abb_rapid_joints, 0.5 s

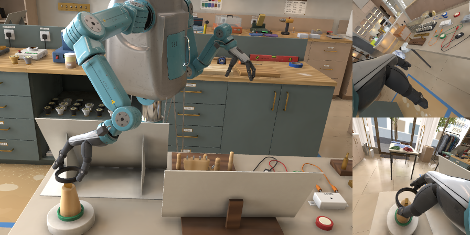R joints 76 92 -121 83 71 -86 -162, 97 -709 177, -12 -50 -86, -99 15 6, 73, tips 19 7 124, 21 98 126, 3 90 125. L joints 10 6 -15 141 -3 -112 15, 369 176 278, 0 0 -100, -100 0 0, 96, tips 15 12 123, 21 -106 124, 4 -106 125. Torso joints 450. Base. Camera 645 -1321 686, -33 86 -39, 92 38 5
T_ROB_R: MoveAbsJ [75.7,91.7,-121.2,82.6,71.2,-86.2,-161.9], vmax, fine, tool0;
T_ROB_R: g_MoveTo 72.6;
T_ROB_R: Set_thumb [18.5,6.7,124.3];
T_ROB_R: Set_index [20.7,98.2,126.5];
T_ROB_R: Set_middle [3.5,90.4,125.3];
T_ROB_L: MoveAbsJ [10.3,6.0,-15.4,141.1,-2.5,-111.6,15.4], vmax, fine, tool0;
T_ROB_L: g_MoveTo 96.0;
T_ROB_L: Set_thumb [15.1,12.0,123.1];
T_ROB_L: Set_index [21.2,-105.7,124.2];
T_ROB_L: Set_middle [4.1,-106.2,125.3];
Set_torso [449.8];
Set_base [0.0,0.0,0.0];

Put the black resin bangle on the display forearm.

T_ROB_R: MoveAbsJ [73.9,90.0,-122.6,79.6,73.3,-83.3,-162.7], vmax, fine, tool0;
T_ROB_R: g_MoveTo 57.4;
T_ROB_R: Set_thumb [18.3,18.4,123.6];
T_ROB_R: Set_index [20.8,101.6,125.5];
T_ROB_R: Set_middle [4.7,80.2,124.4];
T_ROB_L: MoveAbsJ [10.4,6.0,-15.5,141.0,-2.6,-111.6,15.5], vmax, fine, tool0;
